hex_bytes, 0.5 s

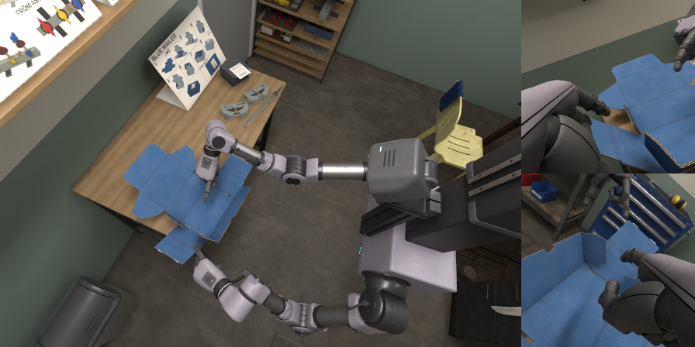R -97 986 417, 0 100 -2, -32 -2 -95, 0, tips 33 78 96, 30 143 97, 5 40 64, -11 38 59, -27 35 56. L -92 989 120, -19 85 49, 81 42 -41, 72, tips 15 12 123, 26 -105 125, 5 -44 74, -11 -40 66, -27 -37 59. Base. Camera 1940, 9 90 42, 99 -10 0

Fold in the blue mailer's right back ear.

800800800800800800FFF8008008008008008008008008008008008008008008008B46B58EE611770BD9400800800800800800800800800800800800800800800800800800800
